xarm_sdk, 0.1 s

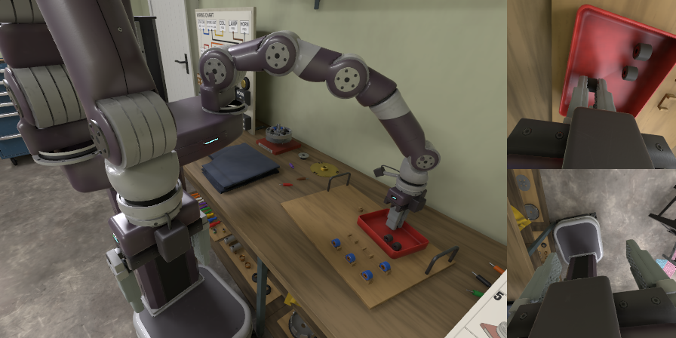R 377 -170 236, 0 0 -100, 0 -100 0, 94. L 518 436 39, -1 -1 -100, -34 -94 1, 14. Base. Camera 627 -252 555, -61 60 -51, 70 72 1
right.set_servo_cartesian([376.7, -170.1, 235.6, 179.9, 0.1, 0.0])
right.set_gripper_position(850)
left.set_servo_cartesian([517.6, 436.1, 39.3, 179.5, 0.4, -19.9])
left.set_gripper_position(124)
base.move(0.0, 0.0, 0.0)

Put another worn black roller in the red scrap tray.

right.set_servo_cartesian([376.7, -170.3, 235.6, 180.0, 0.1, 0.0])
left.set_servo_cartesian([517.9, 436.6, 35.7, 179.7, 0.2, -19.9])
left.set_gripper_position(0)
base.move(0.0, 0.1, 0.0)
